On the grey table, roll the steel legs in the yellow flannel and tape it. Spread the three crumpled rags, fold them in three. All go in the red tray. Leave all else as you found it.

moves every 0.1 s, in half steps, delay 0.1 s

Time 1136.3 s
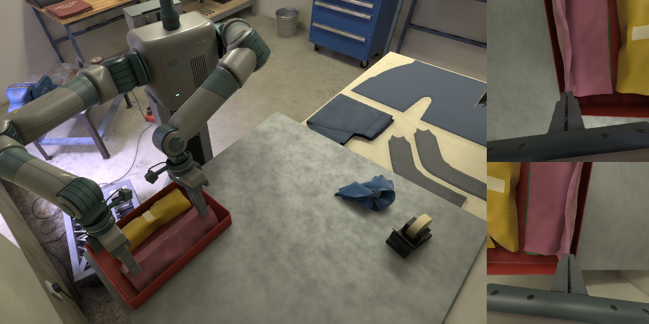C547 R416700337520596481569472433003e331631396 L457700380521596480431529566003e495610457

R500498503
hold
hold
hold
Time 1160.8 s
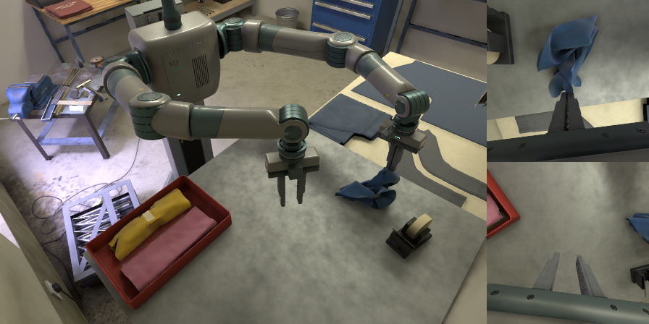C547 R521686379504600491599497511037e435620401 L612708425506600494432508573003e575639507

R472492506524530499500 L476446498495500496500
R472492503525530497500 L476444498497500495500
R472492506525530497500 L474442497497500495500
R472492506524530499500 L471442497495500493500
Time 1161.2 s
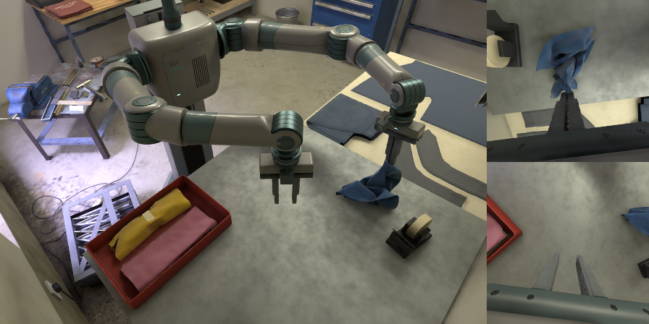C547 R517685379504600505600496494037e432622399 L608699424509599492432512573003e576635511

R471492507524530499500 L471440497494500495500
R472492509524530499500e479510488 L470440499494500495500
R472492509524530496500 L470438496494500495500
R472490509524530496500 L465438495494500495500
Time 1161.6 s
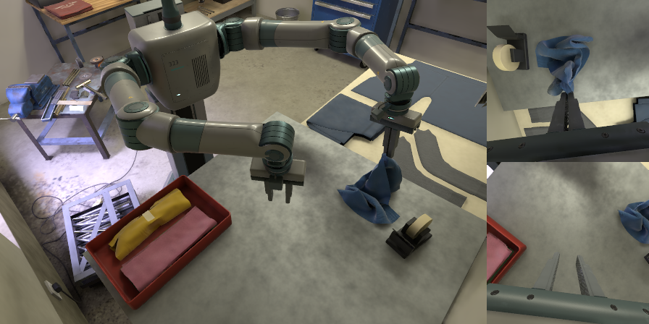C547 R513683381508598519596497473037e426623396 L604688424512599488433517572003e577628516

R472490509524530496500 L464436494494500495500
R472492509523528493500 L462434493494500495500
R476492511523528490500 L459432493494500495500
R474492513521528486500 L459430493495498493500
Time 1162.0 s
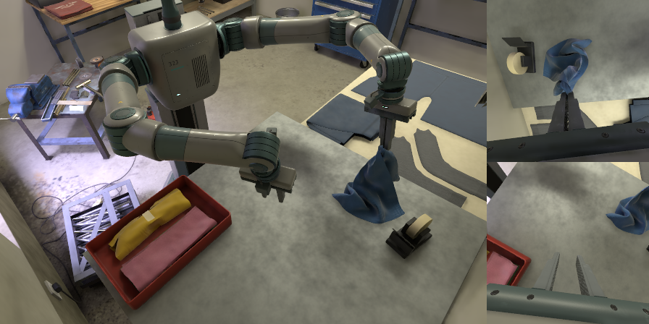C547 R509682382514595529591498459037e420625393 L599679423515598485433521571003e577625517

R474492513520528485500 L457428493495498493500
R474490513521526483500 L458428492494498495500
R477490512521526483500 L455428492494498495500
R479492514521526483500 L455428492494498495500
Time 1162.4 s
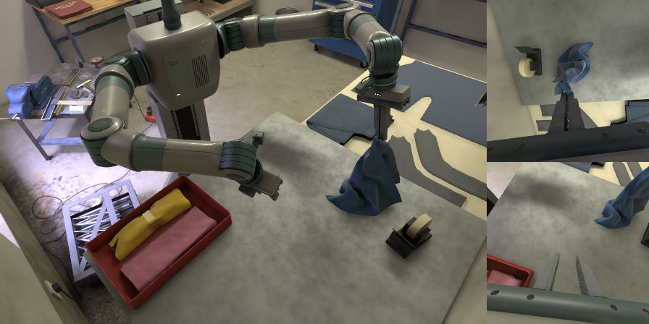C547 R505681384528589536583496445037e408628388 L592668421518597482433526570003e576619518

R480492515520526485500 L453428491494498495500e483460492
R480492515521526483500 L453426491494500495500
R481492518521526483500 L453428491494500495500
R482492516521528483500 L453428491493498492500
